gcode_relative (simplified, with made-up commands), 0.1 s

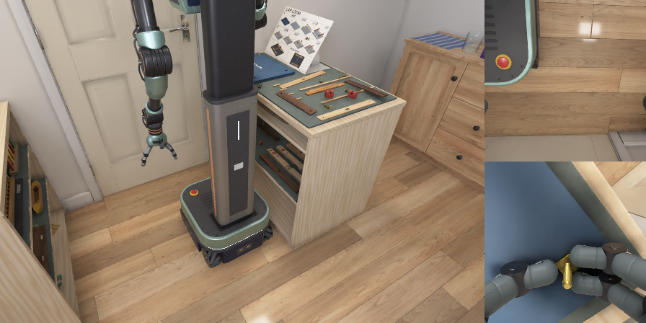R 516 -334 827, -2 5 -100, 61 79 3, 8, tips 0 -14 130, 12 12 131, -12 10 131. L 81 285 608, 0 6 -100, 3 100 6, 126, tips 0 75 145, 12 -74 147, -12 -74 147. Base. Camera -1067 512 1480, 67 -40 -62, -51 -86 0

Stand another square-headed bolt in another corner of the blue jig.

T1 G91 G1 X0.0 Y0.0 Z0.0 A0.0 B0.0 C0.0 S10.2
T1 M100 (thumb) 0.0 -1.6 0.6
T1 M100 (index) 0.0 1.5 0.5
T1 M100 (middle) 0.0 1.4 0.5
